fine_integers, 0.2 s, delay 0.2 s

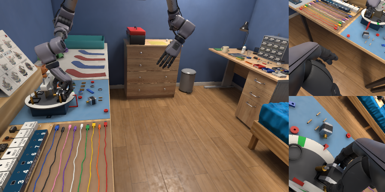R 292 -376 119, 16 -27 -95, 5 96 -27, 35, tips 14 21 124, 23 71 126, 5 71 125, -12 42 56, -28 40 51. L 180 211 269, -53 -26 -81, -77 55 32, 96, tips 15 12 123, 26 -105 124, 5 -106 125, -16 -106 122, -40 -102 103. Base. Camera 1217 -128 568, -86 20 -46, 19 98 5
29203,-37645,11902,345,29460,-4123,3491,1450,2090,12412,2261,7077,12553,500,7085,12537,-1174,4247,5568,-2766,3974,5082,17981,21087,26852,12499,-21783,-481,9600,1504,1199,12309,2592,-10543,12443,500,-10620,12530,-1612,-10634,12168,-3973,-10203,10318,0,0,0

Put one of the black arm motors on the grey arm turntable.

29230,-37614,11166,350,29511,-4011,2002,1692,4808,11630,2167,5623,12198,500,5733,12086,-1163,4251,5560,-2725,3900,5131,17986,21071,26852,12498,-21783,-480,9600,1500,1194,12310,2592,-10540,12445,500,-10616,12531,-1612,-10633,12168,-3972,-10201,10319,-9,-7,0
